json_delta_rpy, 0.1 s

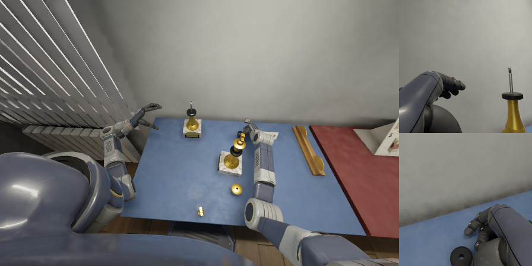R 658 -101 815, 26 51 -82, 89 -46 0, 37, tips 15 11 124, 15 83 125, 6 43 74, -10 40 66, -22 39 59. L 521 370 943, 47 -76 -45, -70 -1 -71, 96, tips 15 12 123, 21 -106 124, 4 -106 125, -13 -107 122, -28 -104 102. Base. Head 16 53. Camera 105 21 1475, 57 16 -81, 27 -96 0

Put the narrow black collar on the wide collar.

{"right": {"position": {"x": 0.4, "y": 0.3, "z": -6.4}}}
